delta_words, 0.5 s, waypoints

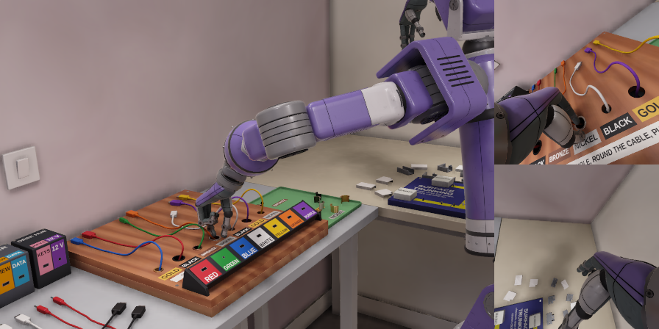R 519 208 1940, 9 88 -47, -22 47 85, 96, tips 15 -12 123, 21 106 124, 4 106 125, -13 107 122. L -97 585 1361, 6 99 -10, 86 -11 -50, 5, tips 15 -33 124, 15 -63 126, 7 -43 74, -10 -40 67. Base. Camera 645, -1 29 96, 100 5 0

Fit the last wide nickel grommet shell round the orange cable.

R right 0t500500500 L right 7 up 17 near 7 tipaway 0 close 1t500500500i500502499m500500500r500500499 B500500500
